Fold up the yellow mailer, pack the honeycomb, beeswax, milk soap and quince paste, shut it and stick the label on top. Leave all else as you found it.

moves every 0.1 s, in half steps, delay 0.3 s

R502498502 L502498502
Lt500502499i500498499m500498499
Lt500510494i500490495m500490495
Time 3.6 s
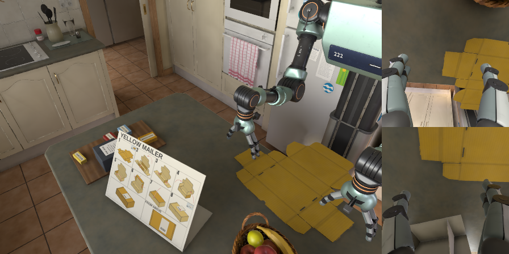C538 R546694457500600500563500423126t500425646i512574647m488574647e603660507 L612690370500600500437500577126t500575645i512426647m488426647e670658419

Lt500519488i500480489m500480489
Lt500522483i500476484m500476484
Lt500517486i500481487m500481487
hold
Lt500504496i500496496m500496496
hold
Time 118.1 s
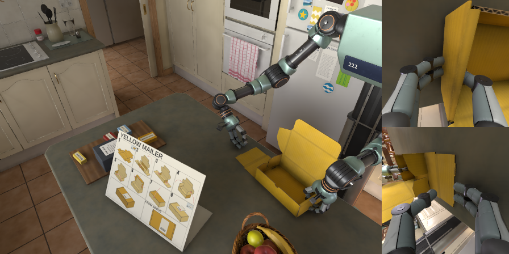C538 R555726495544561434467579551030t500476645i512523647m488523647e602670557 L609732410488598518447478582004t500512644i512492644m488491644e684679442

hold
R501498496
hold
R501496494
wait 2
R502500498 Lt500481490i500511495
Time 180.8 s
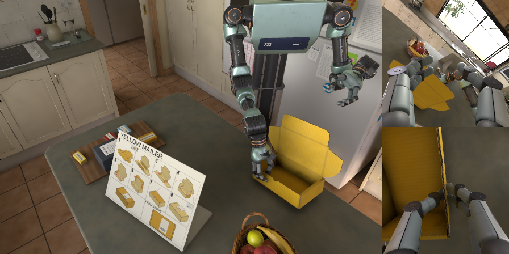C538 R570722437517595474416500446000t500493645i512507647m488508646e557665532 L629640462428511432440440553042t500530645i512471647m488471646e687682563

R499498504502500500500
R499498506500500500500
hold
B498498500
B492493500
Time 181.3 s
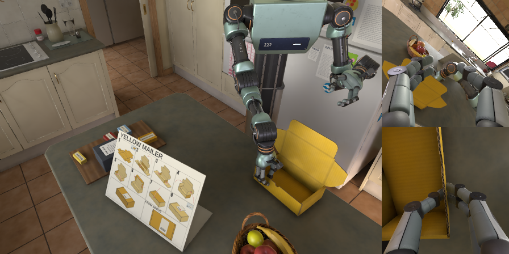C538 R571724436511598483416500446000t500493645i512507647m488508646e559659525 L629640462428511432440440553042t500530645i512471647m488471646e687682563

B484485501
B476476502
B468469502
B461463502
B457459502
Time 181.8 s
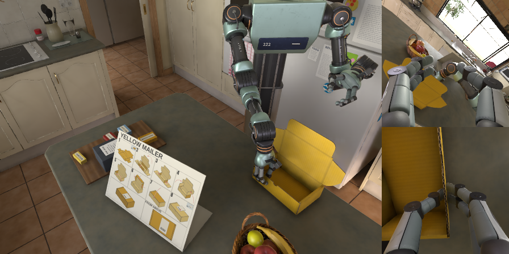C538 R568724439511598483416500446000t500493645i512507647m488508646e553659532 L626640465428511432441440553042t500530645i512471647m488471646e682682569

B454456503
B452454503
B454455503
B456457502
B457459502
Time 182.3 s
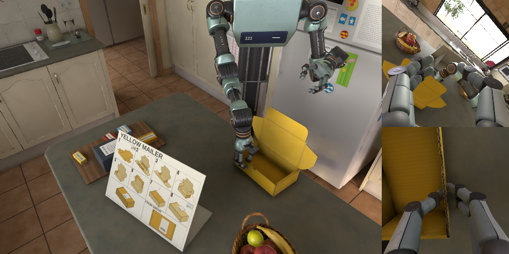C538 R546724466511598482416500445000t500493645i512507647m488508646e533659556 L604639493428511431440440553042t500530645i512471647m488471646e661682595

B463465502
B470471502
B477477501
B485486501
B493494501
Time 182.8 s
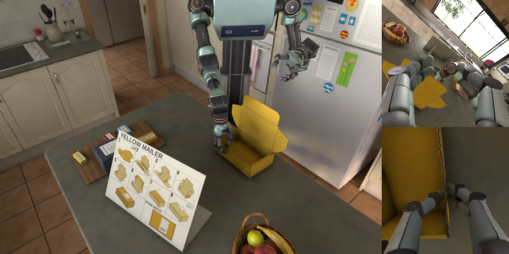C538 R527723489512598482417500444000t500493645i512507647m488508646e514659577 L585639516429511430439440552042t500530645i512471647m488471646e642682617

hold
B500500500
B499499500
B498498500
B497497500
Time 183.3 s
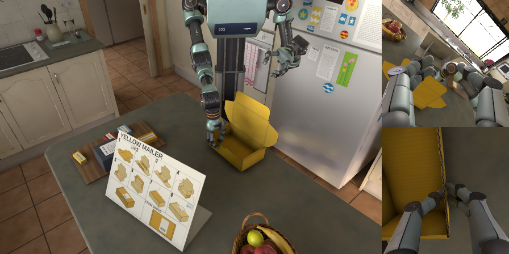C538 R525724492512598483417500444000t500493645i512507647m488508646e511659581 L582640519429511430439440552042t500530645i512471647m488471646e638682621

B496496500
B495495500
B495495500
B495495500
Rt500523487i500479489 B495495500
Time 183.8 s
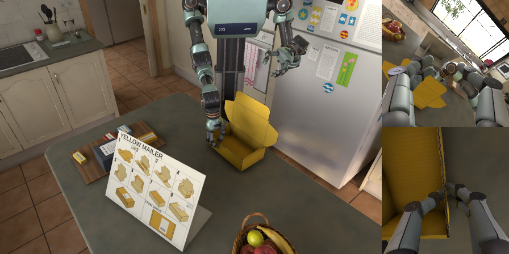C538 R523724494512598482417500444000t500493645i512507647m488508646e509659584 L581639522429511430439440552042t500530645i512471647m488471646e637682624

B494494501
B493494501
B493493500
B493493500
B492493501
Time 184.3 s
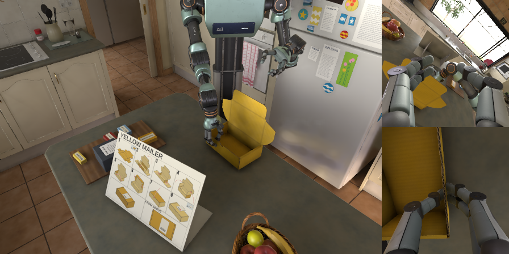C538 R521724497512598483417500444000t500493645i512507647m488508646e506659587 L578640525429511430439440552042t500530645i512471647m488471646e634682627

B492493501
B492492500
B492492500
B492493500
B492493501
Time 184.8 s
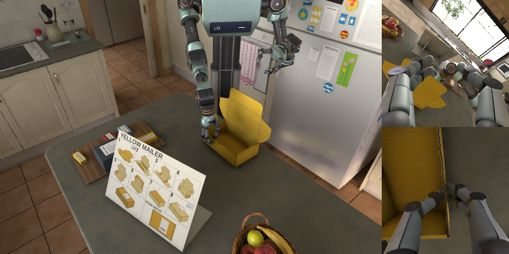C538 R518724501512598483417500444000t500493645i512507647m488508646e503659591 L575640529429511430439440552042t500530645i512471647m488471646e630682631

B493492501
B493492501
B493493500
B493494500
B493494500
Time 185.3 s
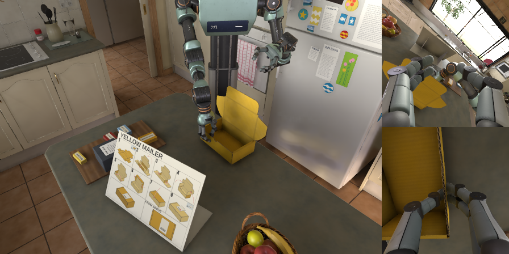C538 R514724505512598483417500444000t500493645i512507647m488508646e499659595 L571639533430511430439440552042t500530645i512471647m488471646e627682636

B493494500
B494494500
B495495501
B496496501
B496496500
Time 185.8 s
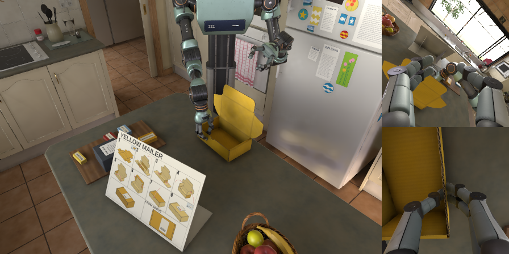C538 R511724509512598483417500444000t500493645i512507647m488508646e496659599 L568640537430511430439440552042t500530645i512471647m488471646e623682639

B496496500
B497497500
B498498500
hold
B499499500
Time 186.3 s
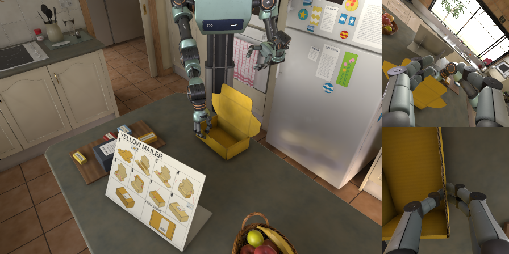C538 R509724511512598483417500444000t500493645i512507647m488508646e494659601 L566640539430511430439440552042t500530645i512471647m488471646e621682642

hold
hold
hold
hold
hold
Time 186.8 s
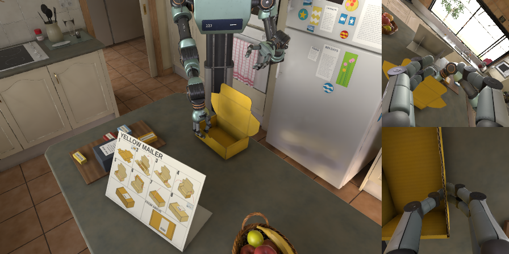C538 R508724512512598483417500444000t500493645i512507647m488508646e493659601 L566640540430511430439440552042t500530645i512471647m488471646e621682642

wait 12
Rt500522488i500479488
B497499500
B487498501
B472495502
B458492502
B449490502
B448490503
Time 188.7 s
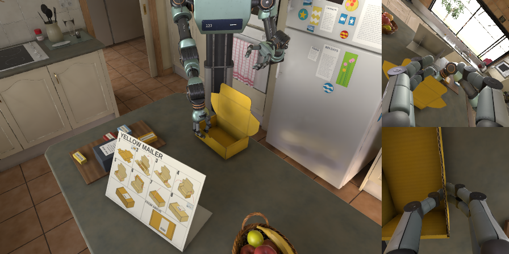C538 R508725514512598483417500443000t500493645i512507647m488508646e493659607 L565640541430512430439440551042t500530645i512471647m488471646e621682648

B453491503
B468494502
B484497501
B494496500
B495489500
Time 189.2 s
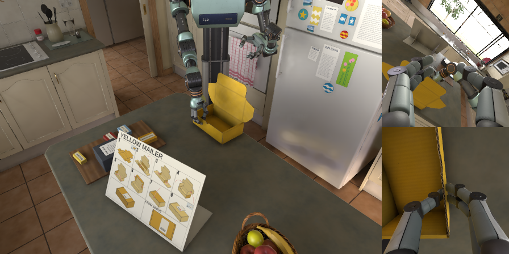C538 R505722544512598482418499443000t500493646i512506647m488508646e489659630 L562638573431511429438440551042t500530645i512471647m488471646e616682673

B487479501
B479469501
B472460501
B468453501
B465449502
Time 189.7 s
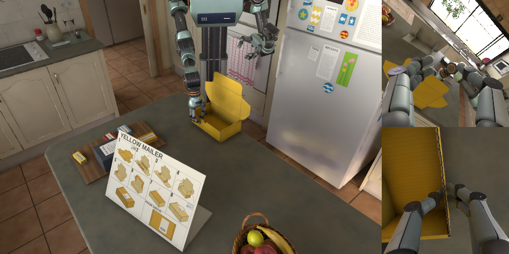C538 R501725544511598484418500442000t500493645i512506647m488508646e481659637 L558641572431512429439439550042t500530645i512471647m488471646e608682680

B463446502
B463447502
B464448502
B468453502
B471457501
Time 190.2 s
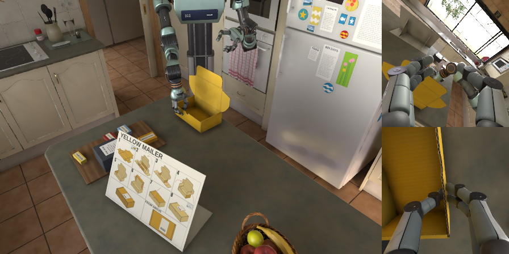C538 R474724565512598483419500442000t500493645i512506647m488508646e455659656 L531640594431511428438440550042t500530645i512471647m488471646e582682699

B476465501
B483475501
B490485501
hold
hold
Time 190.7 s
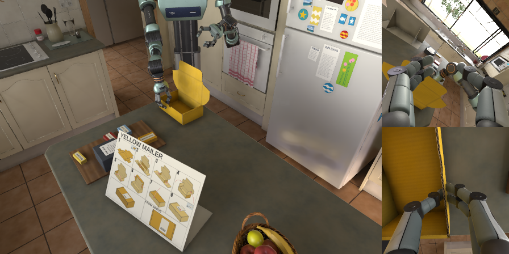C538 R451723581513598483419500442000t500493645i512506647m488508646e434659670 L508639611432511428437440550042t500530645i512471647m488471646e561682714

hold
hold
hold
hold
hold
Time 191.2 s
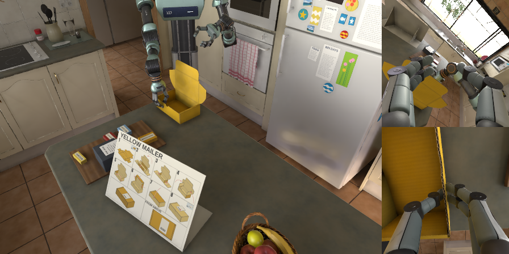C538 R451724582512598483419500441000t500493645i512506647m488508646e433659671 L508640611432511428438440550042t500530645i512471647m488471646e560682715

hold
hold
hold
R499500504
R497502504
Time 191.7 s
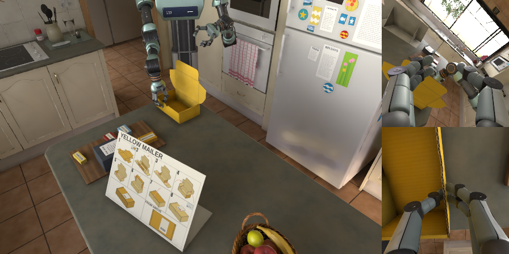C538 R450724582512598483419500441000t500493645i512506647m488508646e433659671 L507640612432511428438440550042t500530645i512471647m488471646e560682715

R499502504
hold
R500498502
hold
Rt500517491i500484492m500487494
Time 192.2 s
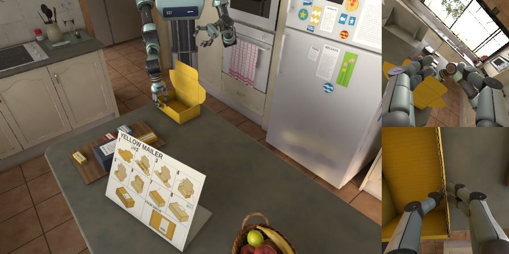C538 R450725582512598483419500441000t500493645i512506647m488508646e433659671 L507640612432511428438440550042t500530645i512471647m488471646e560682715

Rt500506497i500494497m500495498
Rt500499500i500501500m500501500
Rt500498500i500502500m500502500
Rt500497500i500503500m500503500
Rt500496500i500504500m500504500
Rt500488500i500511500m500511500
Rt500484500i500516500m500515500
Rm500511500
hold
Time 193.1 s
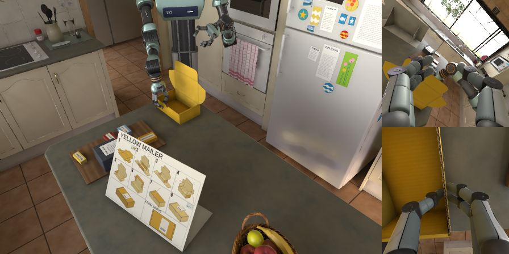C538 R450724582512598483419500441007t500488646i512511647m488513646e433659671 L507640612432511428438440550042t500530645i512471647m488471646e560682715

hold
Rm500501500
Rm500501500
hold
hold
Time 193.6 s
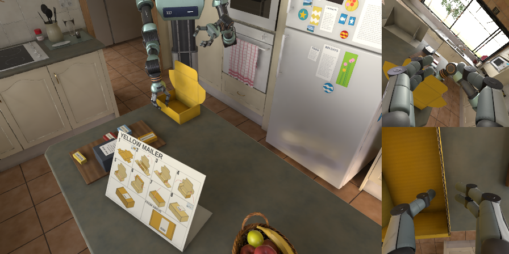C538 R450724582512598483419500441036t500473646i512526647m488526647e433659671 L507640612432511428438440550042t500530645i512471647m488471646e560682715

R499470504t500492500i500507500m500508500
R499442504t500484500i500516500m500516500
R497430504t500477500i500523500m500523500
R493436507t500475500i500526500m500526500
R471436512500492500500t500482499i500518499
R445444521500484500500i500510499
R423456529502476502500
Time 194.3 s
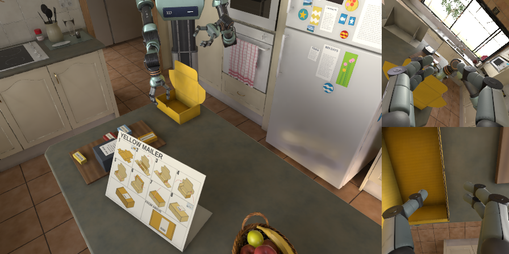C538 R450711582512598483419500441082t500450646i512549648m488549647e434660672 L507639612432511428438440550042t500530645i512471647m488471646e560682715

R411470537501466504500
R406484542502454509500
R407494545502444511500
R411500545502440513500
R409504547503440515500
